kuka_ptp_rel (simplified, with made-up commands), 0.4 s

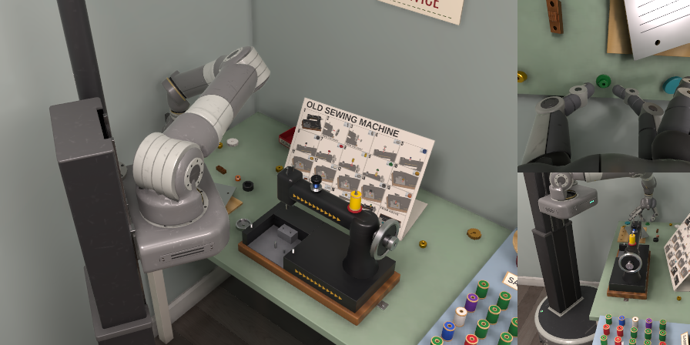R joints -44 84 55 78 -92 63 -111, 191 629 44, -4 6 -100, -87 -50 0, 31, tips 0 -29 176, 30 125 157, 0 26 178, -30 125 157. Torso joints 861. Base. Camera -83 -1069 1321, 24 75 -62, 95 -32 -2

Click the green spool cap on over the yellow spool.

PTP_REL {A1 -0.61, A2 1.51, A3 -0.90, A4 -1.20, A5 -0.23, A6 -1.26, A7 0.28}
GRIP(31.4)
